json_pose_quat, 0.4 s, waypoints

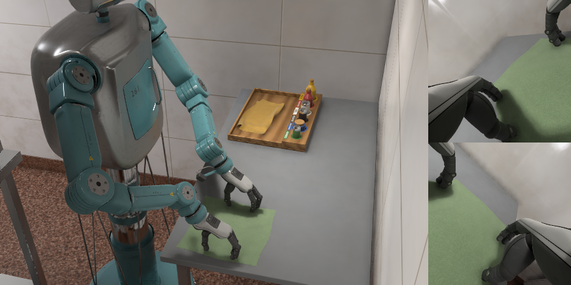R 432 -264 15, 1 0 -100, 100 -6 1, 67, tips 15 4 124, 21 84 126, 4 88 125. L 447 -58 14, 1 0 -100, -100 6 -1, 66, tips 15 -6 124, 21 -85 126, 4 -89 125. Base. Camera 745 -1307 1147, -24 79 -57, 96 27 -3
{"right": {"position": [0.432, -0.264, 0.015], "rotation": [0.005, 0.729, 0.685, 0.004], "gripper": 0.067, "thumb": [0.015, 0.004, 0.124], "index": [0.021, 0.084, 0.126], "middle": [0.004, 0.088, 0.125]}, "left": {"position": [0.447, -0.058, 0.014], "rotation": [0.003, -0.685, 0.729, -0.004], "gripper": 0.066, "thumb": [0.015, -0.006, 0.124], "index": [0.021, -0.085, 0.126], "middle": [0.004, -0.089, 0.125]}, "base": [0.000, 0.000, 0.000]}

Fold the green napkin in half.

{"right": {"position": [0.430, -0.264, 0.010], "rotation": [0.001, 0.728, 0.685, 0.002], "gripper": 0.059, "thumb": [0.016, 0.007, 0.124], "index": [0.021, 0.072, 0.125], "middle": [0.004, 0.087, 0.125]}, "left": {"position": [0.445, -0.058, 0.010], "rotation": [0.001, -0.685, 0.729, 0.000], "gripper": 0.058, "thumb": [0.015, -0.009, 0.124], "index": [0.021, -0.072, 0.125], "middle": [0.004, -0.088, 0.125]}}
